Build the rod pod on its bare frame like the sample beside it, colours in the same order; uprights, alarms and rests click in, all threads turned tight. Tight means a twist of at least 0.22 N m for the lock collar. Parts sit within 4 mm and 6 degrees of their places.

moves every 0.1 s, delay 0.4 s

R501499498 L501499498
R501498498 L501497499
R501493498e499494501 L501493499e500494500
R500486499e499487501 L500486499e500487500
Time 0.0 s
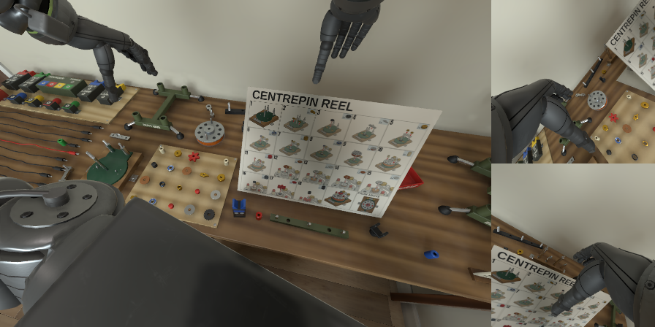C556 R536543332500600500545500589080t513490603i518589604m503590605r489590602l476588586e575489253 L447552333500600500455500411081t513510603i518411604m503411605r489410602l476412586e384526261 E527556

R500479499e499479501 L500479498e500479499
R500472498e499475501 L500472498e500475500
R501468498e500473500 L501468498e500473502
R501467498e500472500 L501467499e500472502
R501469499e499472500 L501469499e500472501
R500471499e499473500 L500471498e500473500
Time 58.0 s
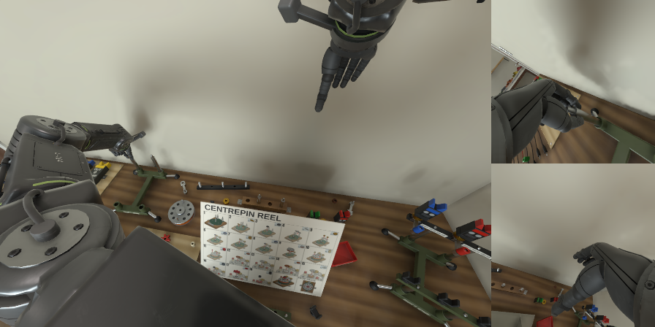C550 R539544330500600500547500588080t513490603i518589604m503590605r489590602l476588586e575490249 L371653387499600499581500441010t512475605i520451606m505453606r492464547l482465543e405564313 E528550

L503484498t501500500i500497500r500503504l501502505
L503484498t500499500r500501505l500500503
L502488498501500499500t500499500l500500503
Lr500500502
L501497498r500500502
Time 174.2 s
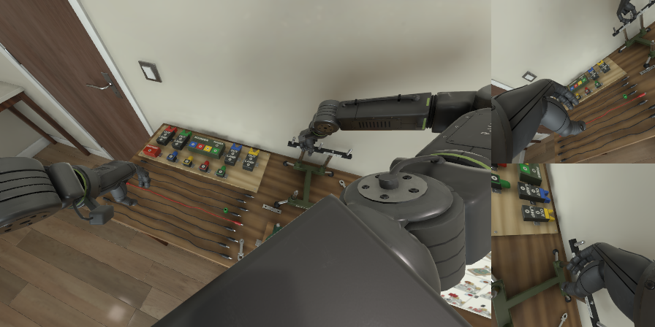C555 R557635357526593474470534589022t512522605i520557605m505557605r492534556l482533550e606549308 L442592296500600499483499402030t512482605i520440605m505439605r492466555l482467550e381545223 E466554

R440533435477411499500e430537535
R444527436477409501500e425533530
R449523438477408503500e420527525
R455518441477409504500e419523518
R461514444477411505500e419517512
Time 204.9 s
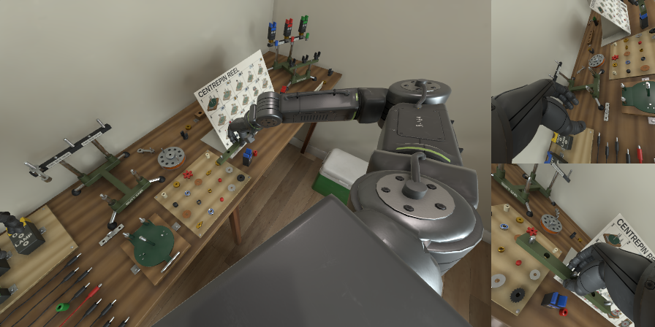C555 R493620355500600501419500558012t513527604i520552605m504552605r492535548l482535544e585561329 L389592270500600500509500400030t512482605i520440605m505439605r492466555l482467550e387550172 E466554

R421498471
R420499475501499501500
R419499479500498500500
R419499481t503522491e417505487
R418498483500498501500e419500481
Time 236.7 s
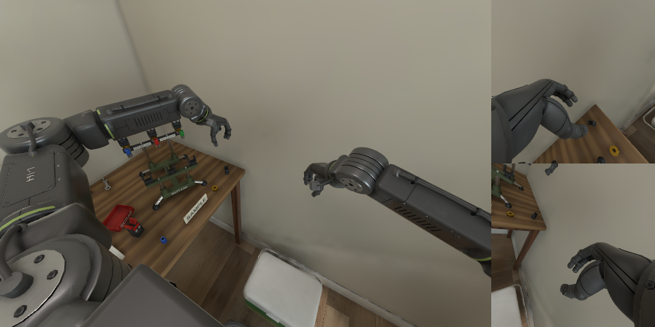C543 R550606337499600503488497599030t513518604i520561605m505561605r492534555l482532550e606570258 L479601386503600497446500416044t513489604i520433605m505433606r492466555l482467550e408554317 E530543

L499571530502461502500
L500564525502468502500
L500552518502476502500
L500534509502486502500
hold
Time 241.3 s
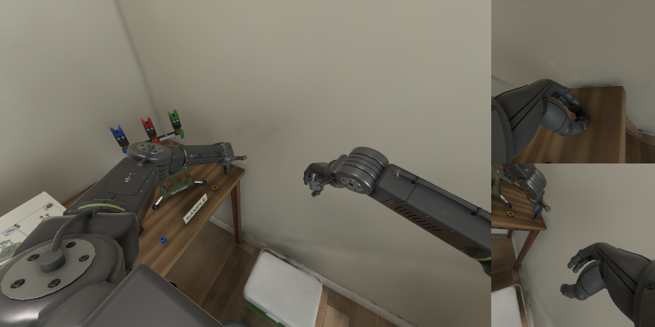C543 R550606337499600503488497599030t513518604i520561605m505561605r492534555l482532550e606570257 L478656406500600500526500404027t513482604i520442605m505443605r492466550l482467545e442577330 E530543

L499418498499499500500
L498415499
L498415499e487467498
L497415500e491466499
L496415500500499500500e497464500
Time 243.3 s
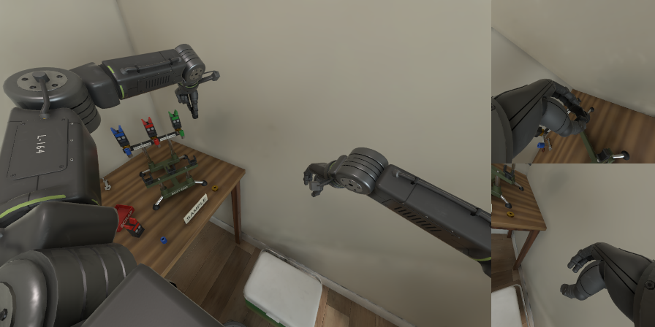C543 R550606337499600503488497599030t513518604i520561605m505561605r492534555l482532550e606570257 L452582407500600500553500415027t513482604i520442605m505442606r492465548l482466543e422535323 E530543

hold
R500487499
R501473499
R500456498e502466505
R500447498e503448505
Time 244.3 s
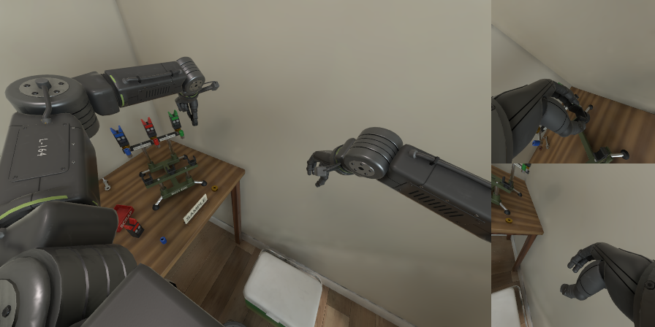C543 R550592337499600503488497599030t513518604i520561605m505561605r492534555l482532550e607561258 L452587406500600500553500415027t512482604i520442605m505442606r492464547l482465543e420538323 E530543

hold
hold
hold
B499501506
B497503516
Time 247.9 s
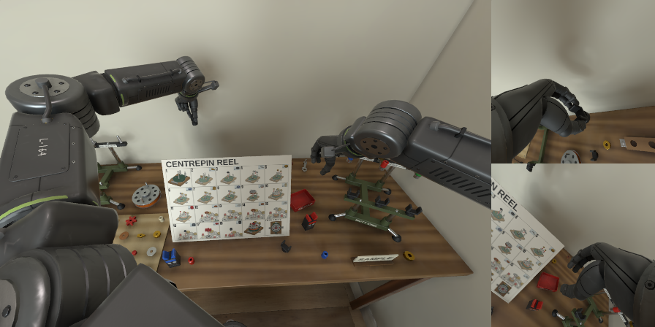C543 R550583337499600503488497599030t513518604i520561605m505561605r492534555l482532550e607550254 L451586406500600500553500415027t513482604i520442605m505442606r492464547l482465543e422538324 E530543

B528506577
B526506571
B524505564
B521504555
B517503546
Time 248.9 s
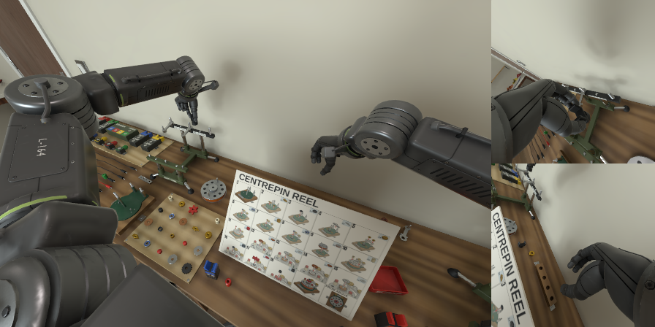C543 R550583336499600503488497599030t513518604i520561605m505561605r492534555l482532550e607549256 L452587406500600500553500415027t513482604i520442605m505442606r492464547l482465543e421538323 E530543

hold
hold
hold
hold
hold
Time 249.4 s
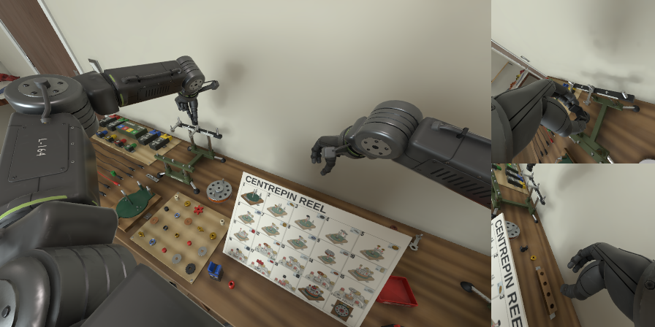C543 R550583336499600503488497599030t513518604i520561605m505561605r492534555l482532550e607549259 L452586406500600500553500415027t513482604i520442605m505442606r492464547l482465543e420538323 E530543

hold
hold
hold
hold
L485508498500495500500t500485496
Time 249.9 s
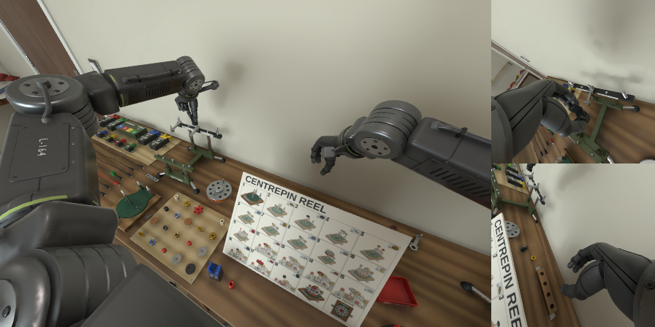C543 R550583336499600503488497599030t513518604i520561605m505561605r492534555l482532550e607549258 L452586406500600500553500415027t513482604i520442605m505442606r492464547l482465543e420538323 E530543

L468518496500489500500
L448531495500482500500
L435538495500478500500
L428543495500475501500
L425545495500474501500e491517496
L427545494500475501500e495515498
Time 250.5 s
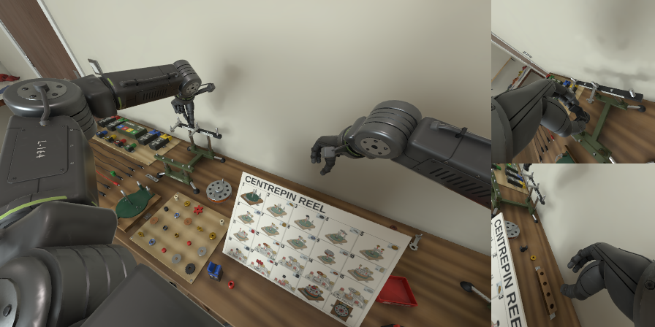C543 R550583337499600503488497599030t513518604i520561605m505561605r492534555l482532550e607549259 L446590406500600500559500419027t512482604i520442605m505442606r492464547l482465543e418539323 E530543

L431544494501476501500
L445539495501481501500
L461533496501487501500
L480521497501493501500
hold
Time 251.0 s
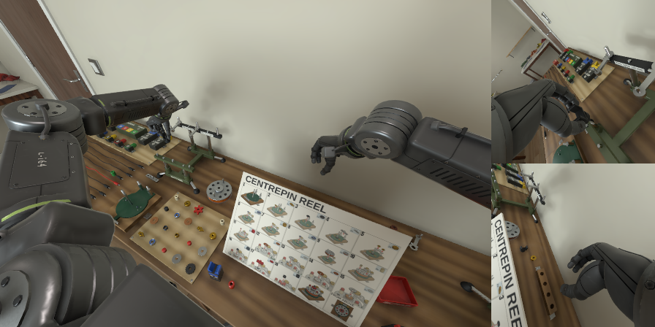C543 R550583337499600503488497599030t513518604i520561605m505561605r492534555l482532550e607550258 L417608404500600499583499444027t512482604i520442605m505442606r492464547l482465543e413547320 E530543

L498501498
hold
hold
hold
L501500499
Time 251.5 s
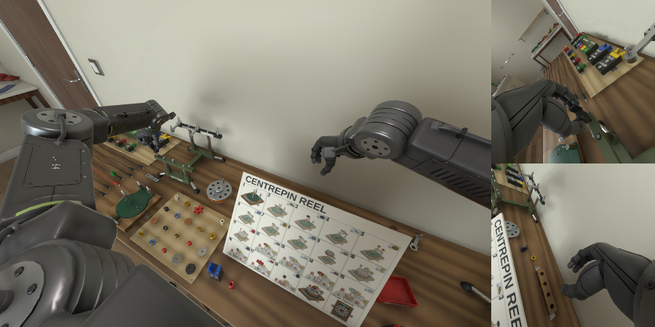C543 R550583336499600503488497599030t513518604i520561605m505561605r492534555l482532550e607550258 L404619403499600500590501457027t512482604i520442605m505442606r492464547l482465543e413551321 E530543

L501502499499500500500
L501503499t502484497i500507498m499509497
L501503498
L501504498
L500504498
L500505498
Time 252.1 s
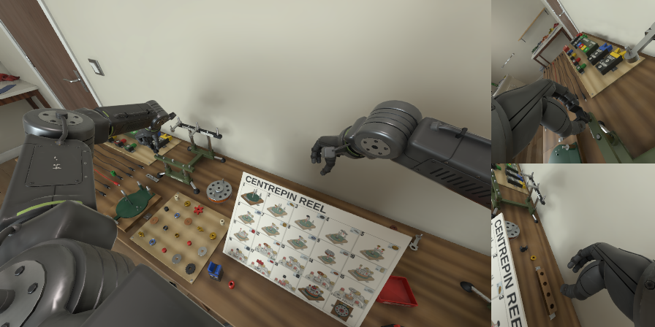C543 R550583337499600503488497599030t513518604i520561605m505561605r492534555l482532550e607550258 L404620404499600500590501457027t512482604i520442605m505442606r492464547l482465543e414552321 E530543

L500506498
L501506498
L501506499
L501504499
hold
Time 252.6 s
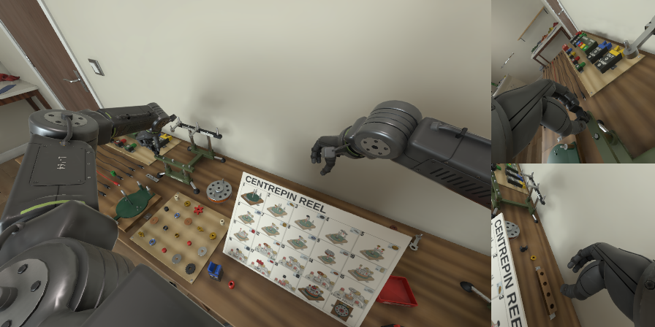C543 R550583337499600503488497599030t513518604i520561605m505561605r492534555l482532550e607550258 L403622404499600499590500457027t513482605i520442605m505443606r492464547l482465543e414553322 E530543

hold
hold
L500499498500499500500t500488498i499505499m500506498
Lt500496499i500502499m500502499
Lt500501500i500499500m500499500
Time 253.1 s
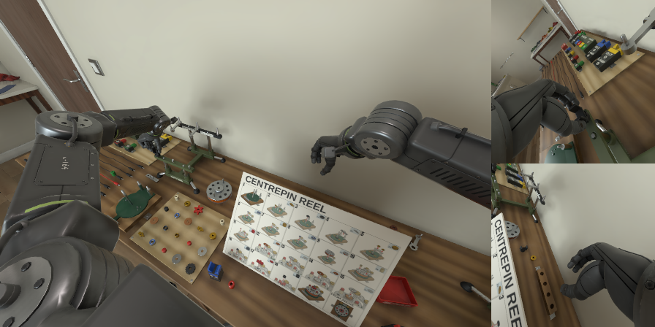C543 R550583337499600503488497599030t513518604i520561605m505561605r492534555l482532550e607550258 L404625404499600499590500457027t513482605i520442605m505443606r492464547l482465543e415554322 E530543

L500498498t500501500i500499500m500499500
L501493498t500501500i500498500m500498500
L501488498t500502500i500497500m500498500
L501481498t500505500i500494500m500493500r500501501l500500501
L500478498t500506500i500493500m500492500r500502503
L501482498t500503500r500501505l500501503
Lr500501504l501502505
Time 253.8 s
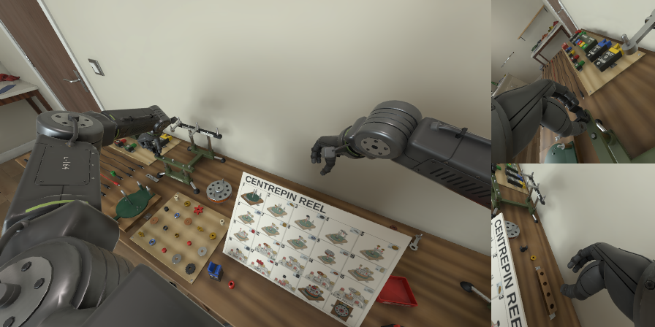C543 R550583337499600503488497599030t513518604i520561605m505561605r492534555l482532550e607550258 L404624404499600499591500458031t513484605i520441605m505441606r492464547l482465543e415554322 E530543

hold
Lr500500502l500500503
Lr500500502l500500501
L500498498l500500502
Lm501500499r500500502l500500501
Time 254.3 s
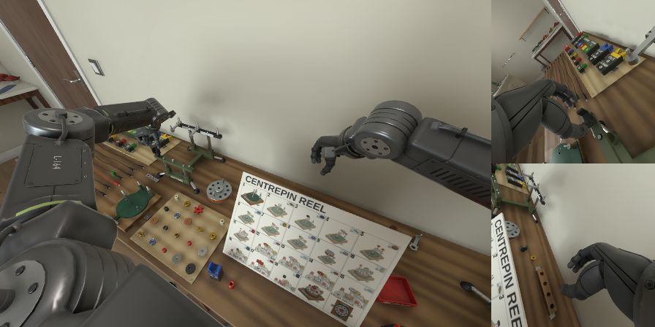C543 R550583337499600503488497599030t513518604i520561605m505561605r492534555l482532550e607550259 L404618404499600499591500458044t512489605i520433605m505432606r492466551l482466546e414552321 E530543

Ll500500501
L500498497
hold
hold
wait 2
Rt500497501i500504501m500496498
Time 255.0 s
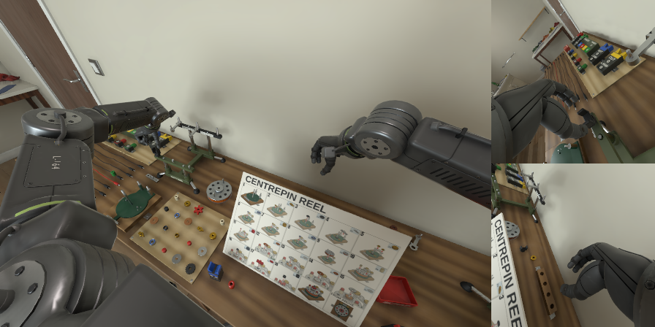C543 R550583337499600503488497599030t513518604i520561605m505561605r492534555l482532550e607550258 L404617404499600499591500458044t512489605i520433605m506432605r492466555l482467550e414551321 E530543

Rt500488502i498513502m499486489
Rt500479500i496522500m499479475
Rt500477498i495522497m500481464
Rt500483497i494515496
Ri496507498
Rm500499495
Rm500500496
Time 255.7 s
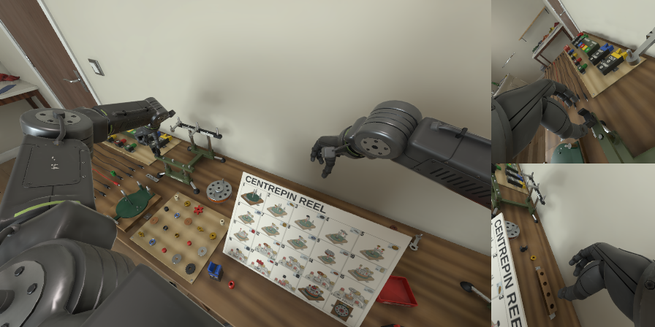C543 R550583337499600503488497599041t512507606i518574607m504546593r492534555l482532550e607550258 L404617403499600499591500458044t512489605i520433605m506432605r492466555l482467550e413551321 E530543

hold
R503499499500501500500t500508501i500497501
R515499501502508499500t500513502i500492502e502495497
R530499504503517499500t500516501i500489501e505489493
R548500506505528498500t500513500i500488500e508484488
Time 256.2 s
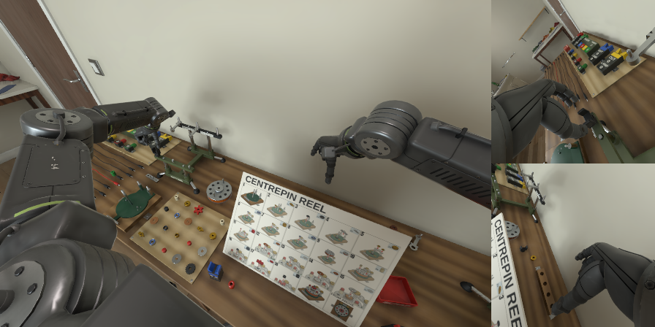C543 R550583337499600503488497599060t512490603i512589604m505536564r492534555l482532550e607550258 L404617403499600499591500458044t512489605i520433605m506432605r492466555l482467550e413551321 E530543

R561499508507535498500t500511500i500489500e508480487
R568500507508539498500t500512500i500488500e506473486
R571499507509541498500t500507500i500488500e502467488
R571499504510542499500i500489500e498466491
R570499502511542500500t500502500i500495500e494466494
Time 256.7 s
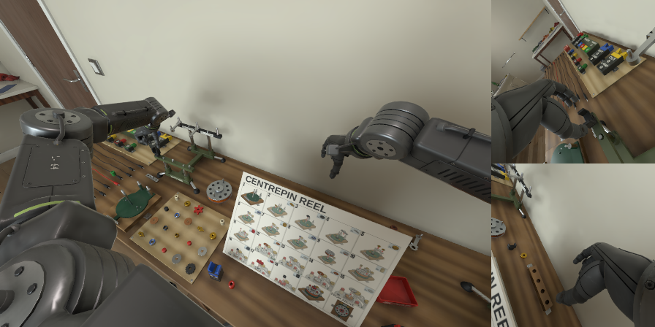C543 R558583338500600505504495600038t513506605i513577605m505536563r492534555l482532550e609547256 L404617403499600499591500458044t512489605i520433605m506432605r492466555l482467550e413551321 E530543

R569499499511542501500t500503500i500497500e492472498
R568499496512541501500t501500500i500498500e491477500
R566498493512541502500t501506499i501491499m500500499r500500499e493485501
R565499489513541503500t500502500i500499500m500501500r500499500e495489500
R562499483514541504500e497493500
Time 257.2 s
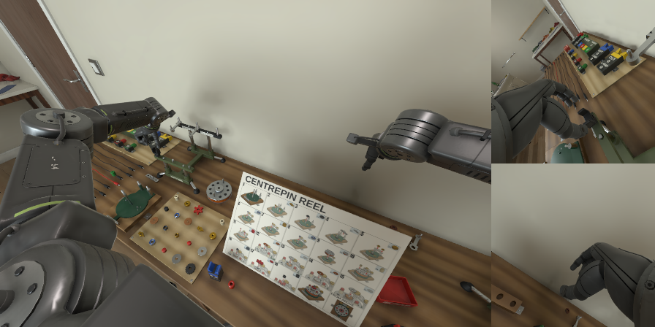C543 R586584342507599515557483581019t512516605i513561605m505536562r492534555l482532550e610535251 L403617403499600499591500458044t512489605i520433605m506432605r492466555l482467550e413551321 E530543

R560500478515541505500r500500501e499494498
R556499470515540506500e501492494
R554502464515540507500e502491491
R551510459516539507500e506497488
R548523458516538508500e512510488
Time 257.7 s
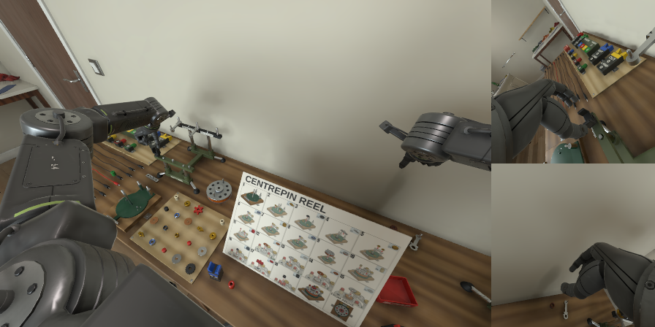C543 R613583340515595526591477533014t513520604i513558605m505537562r492533555l482532550e608528250 L403617403499600499591500458044t512489605i520433605m506432605r492466555l482467550e413551321 E530543

R542543462514533507500e515524492
R535561468511526507500e515534497
R526574476508519505500e513544502
R518580482507514504500e508547509
R512583487505510503500
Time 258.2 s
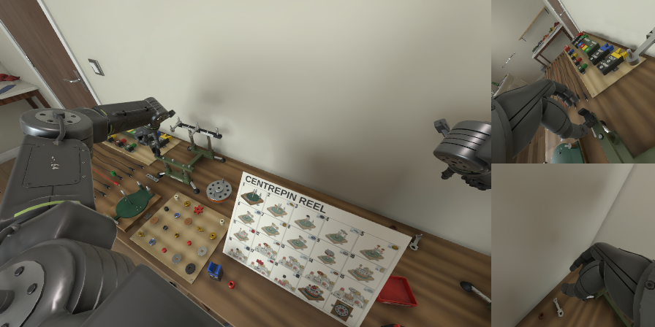C543 R635586327523590536596486475016t513520605i513559605m505537562r492534556l482532550e610526245 L403617403499600499591500458044t512489605i520433605m506432605r492466555l482467550e413551321 E530543

R508584490504507502500e500555513
R505584493e497564511
R503582494502503501500e494568508
R502574496e490565507
R501561496
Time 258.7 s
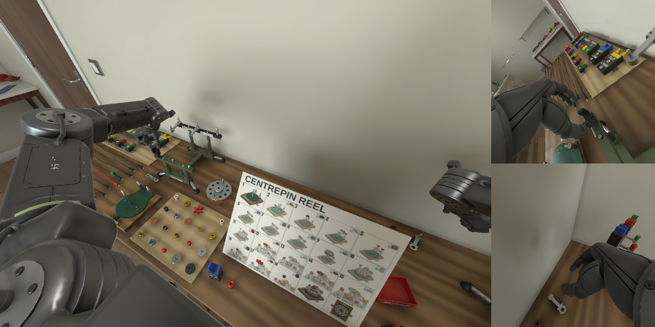C543 R646615318527587540585498447016t513520605i513559605m505537562r492534556l482532550e615542246 L403617403499600499591500458044t512489605i520433605m506432605r492466555l482467550e413551321 E530543

R500539497
R499519498
hold
hold
hold
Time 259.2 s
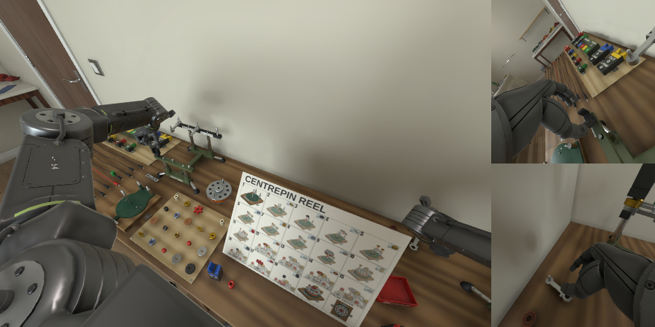C543 R648647316528587541582500443016t513520605i513559605m505537562r492534556l482532550e613567249 L403617403499600499591500458044t512489605i520433605m506432605r492466555l482467550e413551321 E530543

R505511505e491517505
R508521510
R509527512499499500500
R508523510
R505514506
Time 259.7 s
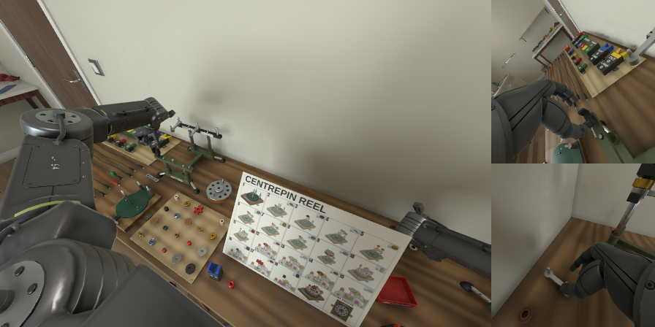C543 R648652316528587541582500443016t513520605i513559605m505537562r492534556l482532550e612571250 L403617403499600499591500458044t512489605i520433605m506432605r492466555l482467550e413551321 E530543

R502506502
hold
hold
hold
hold
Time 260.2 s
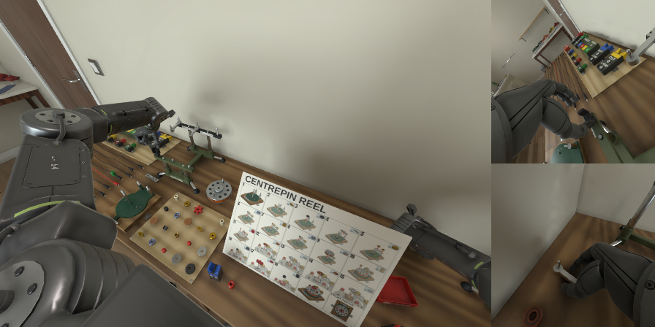C543 R651661320527587540583500444016t513520605i513559605m505537562r492534556l482532550e604581254 L403617403499600499591500458044t512489605i520433605m506432605r492466555l482467550e413551321 E530543

Rt500506500i500495500
hold
Rt500506500i500494500
Rt499505500i500494500
Rt500504500i501494500
Rt500505500i501494500
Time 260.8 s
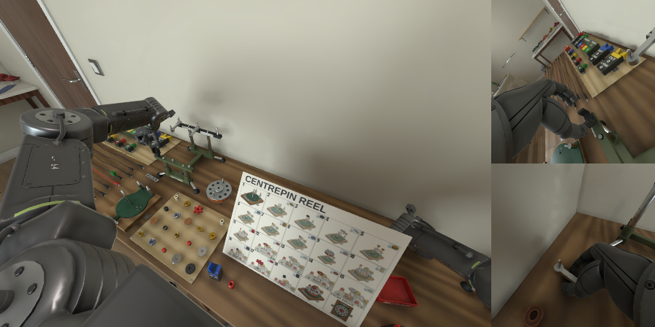C543 R651661320528587541583500444012t513522605i513557606m505537562r492534556l482532550e604581255 L403617403499600499591500458044t512489605i520433605m506432605r492466555l482467550e413551321 E530543

Rt500505500i501494500
Rt500504499i500495499
Rt501510496i502489495m500500498r500500498l501501499
Rt502517493i503483492m500500497l501500498
Rt502518492i503483492r500500497l501500498
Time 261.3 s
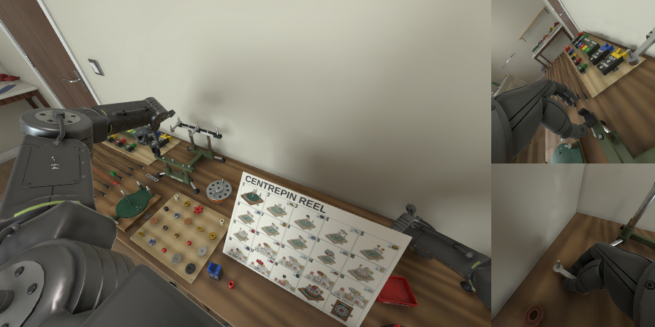C543 R651661320528587541583500444002t513528605i514549606m505537562r492534556l482532550e604581255 L403617403499600499591500458044t512489605i520433605m506432605r492466555l482467550e413551321 E530543

Rt502518493m500500497l501500498
Rr500500498l500500498
Rt504517494m500500497r500500498l500500498
Rr500500498l500500498
hold
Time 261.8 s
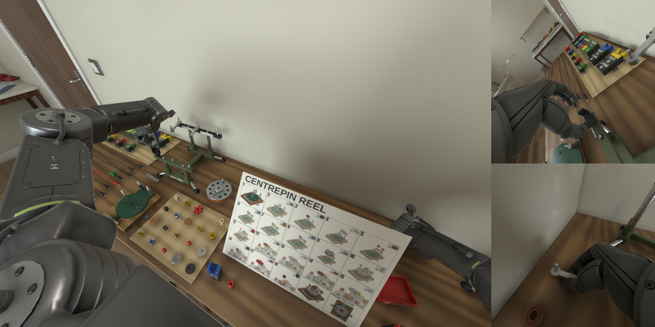C543 R651661320528587541583500444000t512530604i515547605m505537560r492534553l483533548e604581255 L403617403499600499591500458044t512489605i520433605m506432605r492466555l482467550e413551321 E530543

R500499498t506517493m500500498r500500498l500501498
R497493497500497501500
R491487495501492502500m500500498r500500498
R482484491501484504500e530480470
R475487487502478506500t504515494i501484493m500501498r499501499l500501499e533482460
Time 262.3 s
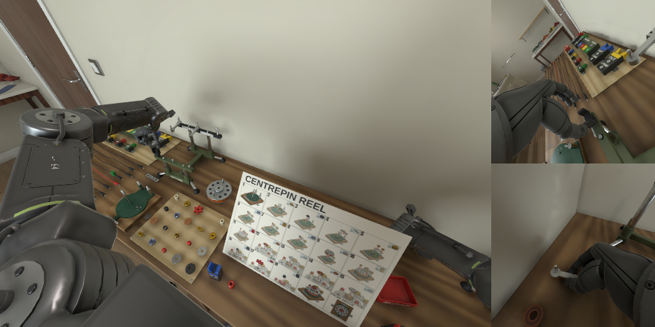C543 R651661320528587541583500444000t511531604i515547605m505537556r492534550l482533545e604581255 L403617403499600499591500458044t512489605i520433605m506432605r492466555l482467550e413551321 E530543

R475496487502478506500t505517494i502483493e525493463
R481504490503483505500e515503471
R489507494502490503500r500501499l500501500
Rt502515494i503484493
R498501499t501510497i502489496r500501499
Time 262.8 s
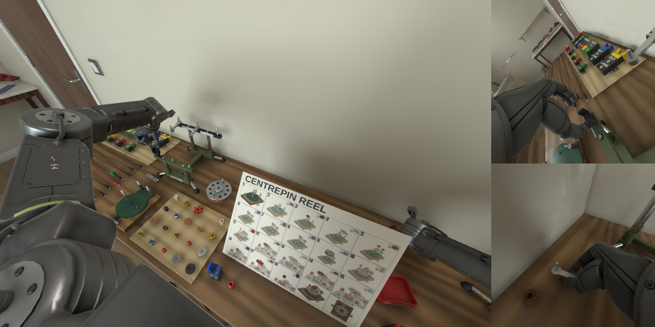C543 R645657318516588545591504460000t513530604i513547605m505538553r492534548l482534543e612576247 L403617403499600499591500458044t512489605i520433605m506432605r492466555l482467550e413551321 E530543

Rt500507498i501492497
Rr500501500
hold
hold
R501500499500499500500
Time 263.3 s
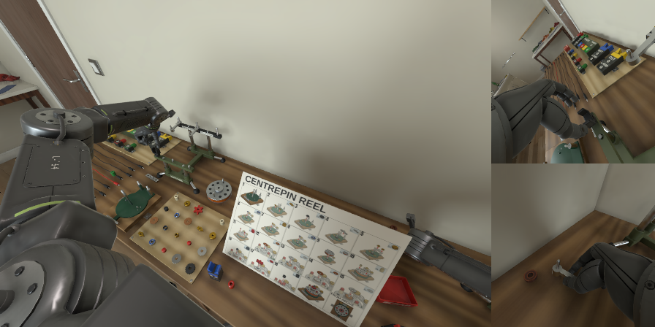C543 R641658316508587549595508471000t514530604i513548606m505538553r492535547l482535543e616576240 L403617403499600499591500458044t512489605i520433605m506432605r492466555l482467550e413551321 E530543

R501500499500495498500
R501501498499492497500
R500501498499489496500
R501501498499487495500
R501502497499487495500
R501502497499487495500
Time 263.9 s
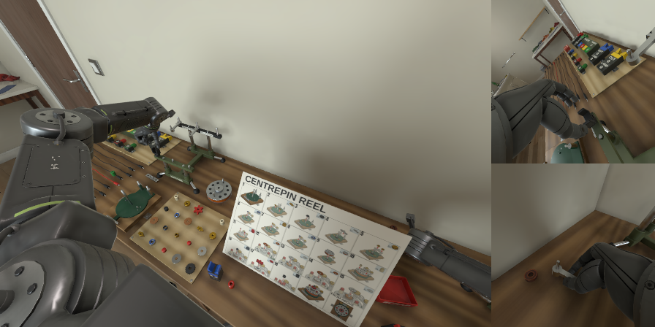C543 R641658317507587549596507472001t514530605i513548605m505538553r492536547l482535543e616576240 L403617403499600499591500458044t512489605i520433605m506432605r492466555l482467550e413551321 E530543

R500502497499487495500e502506491
R500502498499487495500
R501502498
R501503498500495498500
R500504499
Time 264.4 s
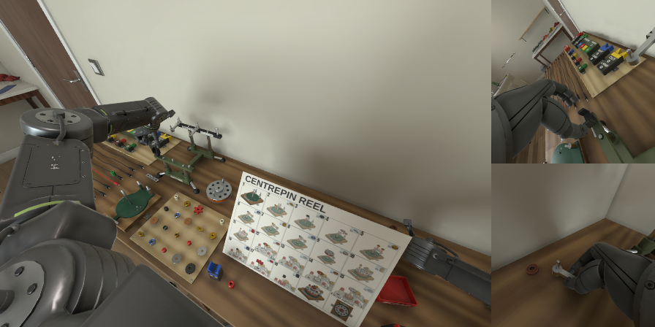C543 R641659316505588548599501489001t514530605i513548605m505538553r492536547l482535543e617576237 L403617403499600499591500458044t512489605i520433605m506432605r492466555l482467550e413551321 E530543

R500505499
hold
R500499499t500510497i502490497m500499501
Ri502488496
hold
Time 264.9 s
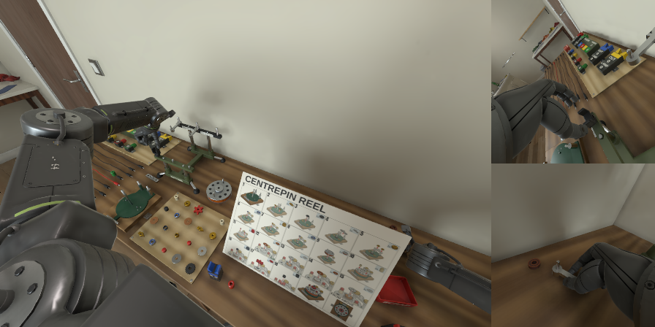C543 R641661316503588548600496501001t514530605i513548605m505538553r492536547l482535543e618578235 L403617404499600499591500458044t512489605i520433605m506432605r492466555l482467550e413551321 E530543

Rm500500499
Rt500511496
hold
Rt500509497i502491497
Rt501503499i501496499
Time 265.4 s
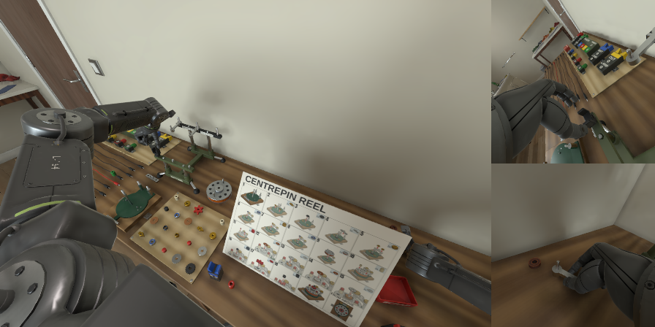C543 R641661316503588548600496501000t513530605i513548606m505537554r492536547l482535543e618579235 L403617404499600499591500458044t512489605i520433605m506432605r492466555l482467550e413551321 E530543

R500500499500499500500t501499500i500501500
hold
R500499498500500500500t500498500i499501499
R500494495t500497500i499502499
R500488492t500494500i499506500m500500501r500500501l500500501
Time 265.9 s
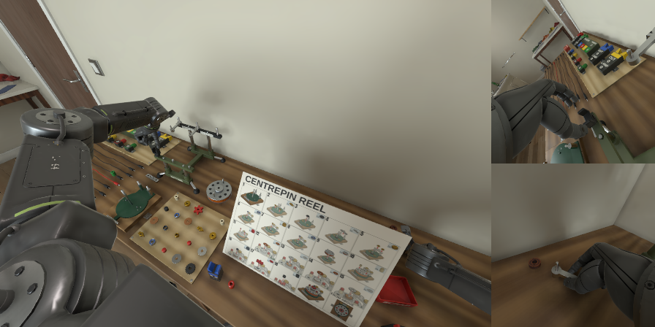C543 R641661316503588548600496501000t513530604i514548606m505537553r492536547l482535543e618578235 L403617404499600499591500458044t512489605i520433605m506432605r492466555l482467550e413551321 E530543

R500479488t500491500i500510500m500498503r500498503l500498502
R499475485t500493500m500499506r500499502l501497503
R499479487i500504500m500500504r500498503l500499503
Rm500500505r500498503l500500503
Rm500500505r500498503l500500502
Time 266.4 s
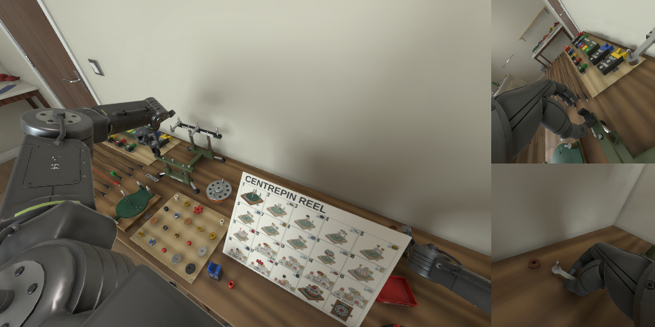C543 R641659315503588548600496501006t513526604i513552605m505537553r492536548l482535543e618578233 L403617403499600499591500458044t512489605i520433605m506432605r492466555l482467550e413551321 E530543

Rr500500502
Rr500500502l500500501
Rl500500501
Ri500501500
Rt499494501i501507501m499501508r500501501l501500501
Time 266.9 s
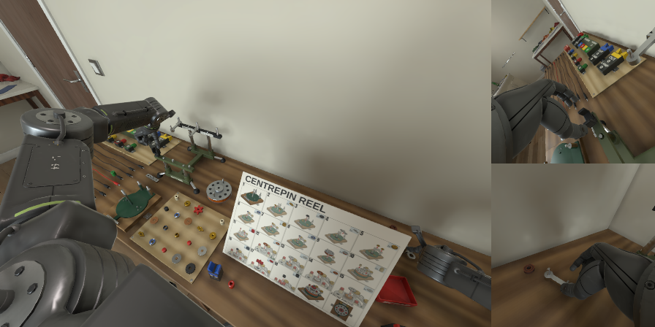C543 R640653312503588548600496501016t513519604i513560606m505536560r492533552l482533547e621574228 L403617404499600499591500458044t512489605i520433605m506432605r492466555l482467550e413551321 E530543

Rt499484502i502516502m499507525r500501501
Rt500476500i504524500m498530539
Rt500477497i503519497m500546532l500500501
Ri505513497m501543517
Rt500493498m501527503
hold
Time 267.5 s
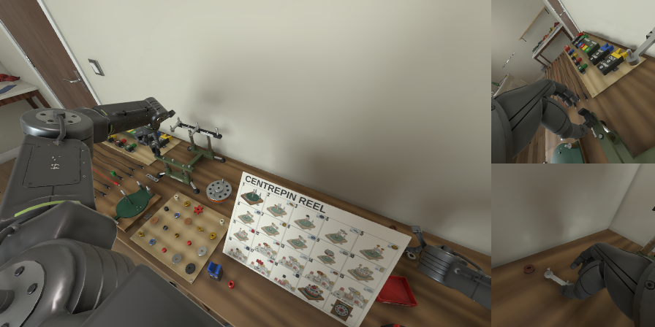C543 R640653311503588548600496501027t512512606i514568607m504536573r492533555l482533549e621574228 L403617404499600499591500458044t512489605i520433605m506432605r492466555l482467550e413551321 E530543

hold
R501496503492502501500t500508501i500497501m501497500
R501492507483505503500t500514501i500491501m500491500
R501487513473509505500t500515501i500489501m500488500e486485546
R500487515467510506500t500513500i500488500m500488500
